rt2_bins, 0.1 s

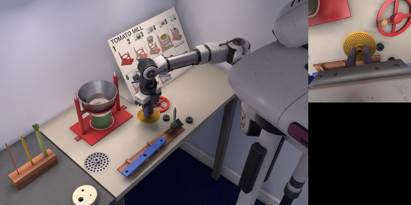R 656 146 891, 0 0 -100, 27 -96 0, 21. Base. Camera -165 674 1802, 62 -42 -66, -56 -83 0

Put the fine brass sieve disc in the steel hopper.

0 130 130 146 128 128 127 254 128 128 128
